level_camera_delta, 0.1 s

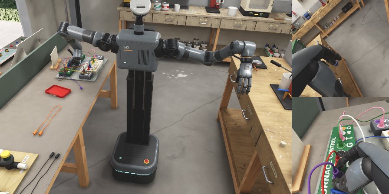R -634 990 1941, -69 71 11, 33 17 93, 8, tips 17 29 124, 25 63 125, 6 43 75, -13 40 67. L 570 698 1170, 0 100 0, 13 0 99, 96, tips 17 13 122, 29 -106 123, 6 -107 125, -18 -107 121. Base. Camera 1057, 3 56 83, 100 -5 0

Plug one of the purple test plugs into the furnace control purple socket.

R499490500t499500500i500500500m500500499r500500500 L500500500 B500500500
